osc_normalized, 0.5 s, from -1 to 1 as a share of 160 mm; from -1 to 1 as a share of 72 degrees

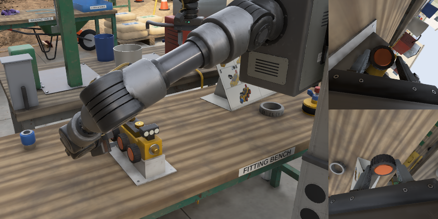R 497 -8 1095, 0 0 -100, 87 50 0, 55. L 449 419 899, 45 -82 -36, 49 -11 87, 63. Base. Camera -398 968 1448, 66 -62 -42, -69 -73 -1

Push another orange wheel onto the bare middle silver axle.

[-0.233, 0.389, -0.261, 0.144, 0.001, -0.104, 0.18, 0.072, 0.218, 0.101, 0.044, 0.039, -0.044, -0.15, 0.000, 0.000, 0.000]
